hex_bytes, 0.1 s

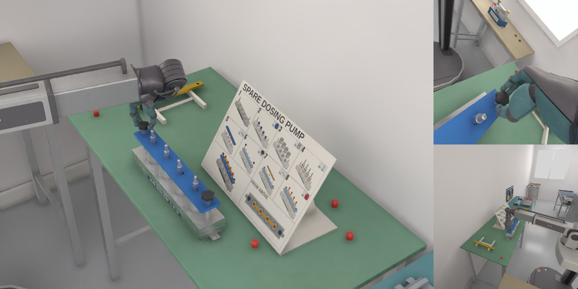R -228 1080 1451, 0 100 0, -82 0 57, 30, tips 15 24 122, 24 69 123, 6 68 123, -8 31 78, -18 32 70. Base. Camera 1220, -1 63 78, 100 1 0

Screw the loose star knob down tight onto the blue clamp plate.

7FD7FE7FC8018039C2DDF8168B27B57F67A57E88007AC7DC8007F37E68007F37E6800800800
